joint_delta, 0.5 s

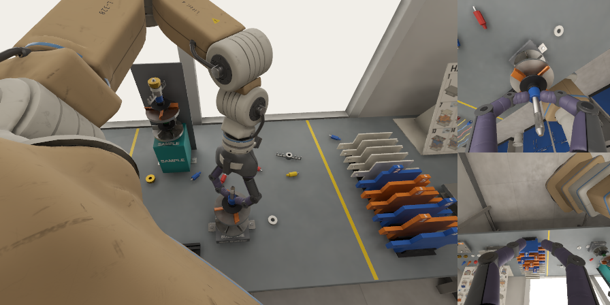R joints 126 58 -98 124 -84 22 24, 352 -299 312, 18 18 -97, -71 70 0, 24, tips 0 -21 146, 0 20 147. L joints 108 43 -117 133 -63 13 -80, 234 232 153, -23 -15 -96, 24 -97 9, 13, tips 0 17 129, 0 -13 130. Torso joints 566. Base. Head 48 50. Camera 68 56 611, 43 48 -77, 74 -67 0

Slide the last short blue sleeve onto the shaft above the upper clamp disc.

R500500500501500500500500t500499500i500500500 L503500502501499504502523t500512501i500486501
